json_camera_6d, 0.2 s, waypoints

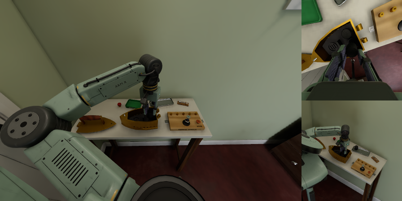R -2 55 536, 0 75 66, 93 24 -27, 33. Base. Camera 521, 0 -75 -66
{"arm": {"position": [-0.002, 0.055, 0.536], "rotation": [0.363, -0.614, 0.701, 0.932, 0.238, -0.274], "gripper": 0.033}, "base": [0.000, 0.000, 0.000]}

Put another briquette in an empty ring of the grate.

{"arm": {"position": [-0.002, 0.063, 0.542], "rotation": [0.363, -0.614, 0.701, 0.932, 0.238, -0.274], "gripper": 0.028}, "base": [0.000, 0.000, 0.000]}
